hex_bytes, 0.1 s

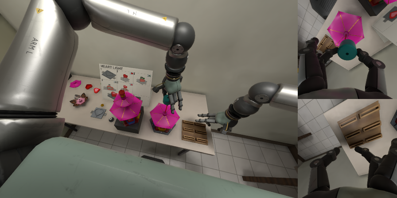R 388 573 215, -1 100 0, -85 0 52, 38, tips 0 -29 144, 23 103 129, 0 27 146, -23 100 132. L 102 428 318, 2 100 -3, -44 3 90, 41, tips 0 30 145, 23 -78 145, 0 -28 146, -23 -78 145. Base. Head 13 53. Camera 1499, 0 81 59, 100 0 0

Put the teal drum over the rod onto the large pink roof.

800800800800800800B2180080080080080080080080080080080080080F7DF821800800800CBE800800800800800800800800800800800800800800800800800
